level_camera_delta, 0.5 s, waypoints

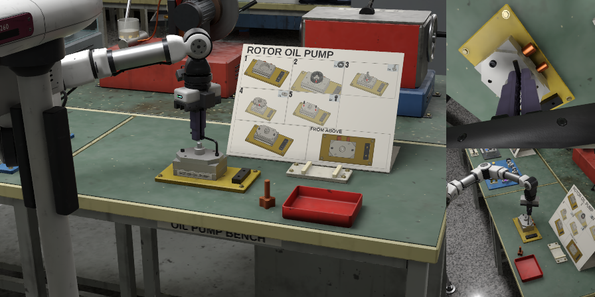R -76 602 1700, -3 100 -2, 72 4 69, 4. Base. Camera 1552, -1 35 94, 100 2 0

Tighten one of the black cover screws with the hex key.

R543501519501564497496 B500500500
